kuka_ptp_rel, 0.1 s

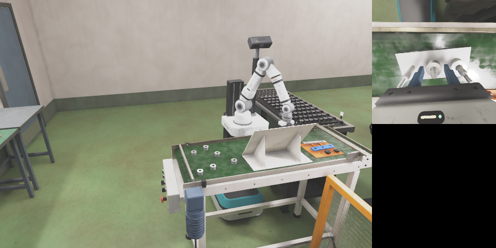R joints -32 19 130 0 30 27, 389 208 42, 1 0 -100, -10 100 0, 51. Torso joints 580. Base. Camera 1935 -857 932, -90 17 -41, 20 98 -3

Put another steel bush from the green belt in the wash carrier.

PTP_REL {A1 0.03, A2 -2.38, A3 -0.61, A4 0.01, A5 2.99, A6 -0.04}
